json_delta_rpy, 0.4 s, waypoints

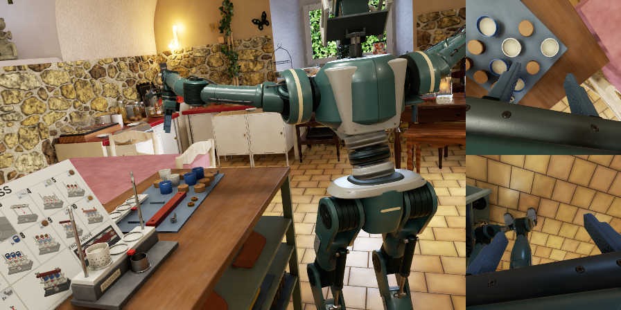R 349 -330 982, 0 0 -100, 0 -100 0, 110. L 414 659 1090, -3 24 -97, 99 14 0, 63. Base. Camera -1178 551 1341, 96 -9 -25, -13 -98 -13

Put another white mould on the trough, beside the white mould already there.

{"right": {"position": {"x": 0.0, "y": 0.1, "z": 0.1}}, "left": {"position": {"x": 15.7, "y": 39.3, "z": -156.3}, "rotation": {"roll": -0.4, "pitch": 0.0, "yaw": 1.0}}, "base": {"forward": -0.1, "left": 0.1, "turn_left": 0.0}}
